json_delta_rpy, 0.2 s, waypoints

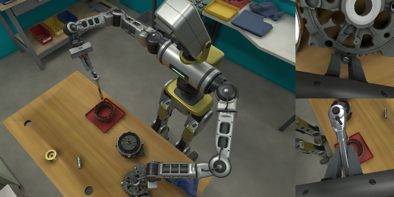R 367 -387 378, 11 64 -76, 99 -17 -1, 13. L 460 192 23, 2 -2 -100, -63 -78 0, 14. Base. Camera 656 381 1176, -39 -43 -82, -74 68 0

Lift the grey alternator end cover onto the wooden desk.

{"right": {"position": {"x": -0.6, "y": -0.2, "z": 1.5}, "rotation": {"roll": 0.2, "pitch": -0.1, "yaw": 0.4}, "grip": 0.00}, "left": {"position": {"x": -0.2, "y": -0.4, "z": 0.5}, "rotation": {"roll": -0.4, "pitch": -0.6, "yaw": 0.0}, "grip": 0.00}, "base": {"forward": 0.2, "left": 0.0, "turn_left": 0.0}}
